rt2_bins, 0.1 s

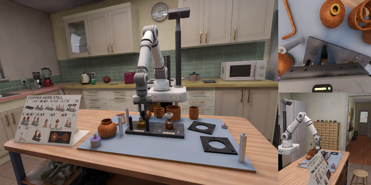R 559 -45 89, 0 0 -100, -42 91 0, 18. Base. Camera 1360 196 402, -93 -30 -20, -29 95 -7

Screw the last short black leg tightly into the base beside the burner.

0 128 128 128 128 128 83 236 128 128 128
